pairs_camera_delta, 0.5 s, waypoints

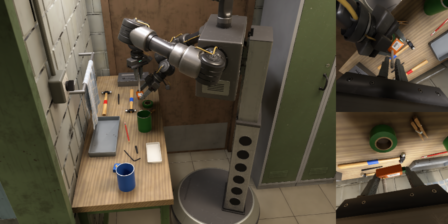R -154 -101 1726, -70 67 24, 25 54 -80, 69. L -162 -192 1691, 1 82 57, -76 38 -53, 16. Base. Camera 971, -1 -83 -56

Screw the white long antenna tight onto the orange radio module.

R: position x=+0 y=+0 z=+0 grip=-10 | L: position x=+0 y=-1 z=+0 rotation rx=+0.0 ry=+0.4 rz=+0.3 grip=-16 | base forward=+0 left=+0 turn_left=+0.0
